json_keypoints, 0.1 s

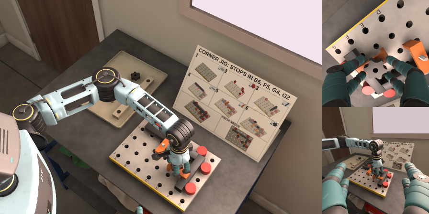R 439 -130 321, 31 94 -15, 95 -32 -2, 112, tips 19 -66 131, 19 66 131, -19 66 131, -19 -66 131. L 530 124 93, 0 0 -100, -15 99 0, 39, tips 19 28 131, 19 -27 132, -19 -27 131, -19 28 131. Base. Camera 382 -401 1192, 10 58 -81, 99 -16 0
{"right": {"points": [401.5, -242.3, 338.2, 376.5, -108.7, 322.1, 501.4, -150.6, 319.3], "thumb": [18.6, -65.8, 131.2], "index": [18.6, 65.7, 131.2], "middle": [-18.6, 65.7, 131.2], "ring": [-18.6, -65.7, 131.2]}, "left": {"points": [530.1, 123.4, 213.2, 525.2, 152.7, 93.3, 534.3, 94.5, 93.2], "thumb": [19.0, 27.9, 131.0], "index": [18.6, -27.3, 131.6], "middle": [-18.6, -27.2, 131.3], "ring": [-18.6, 27.6, 131.2]}, "base": [0.0, 0.0, 0.000]}

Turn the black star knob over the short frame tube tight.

{"right": {"points": [401.3, -242.3, 338.3, 376.4, -108.7, 322.1, 501.2, -150.6, 319.5]}, "left": {"points": [530.1, 123.4, 212.8, 525.4, 151.3, 92.8, 534.1, 95.9, 92.7], "thumb": [19.0, 25.5, 131.0], "index": [18.6, -24.2, 131.6], "middle": [-18.6, -24.2, 131.4], "ring": [-18.6, 25.1, 131.2]}}
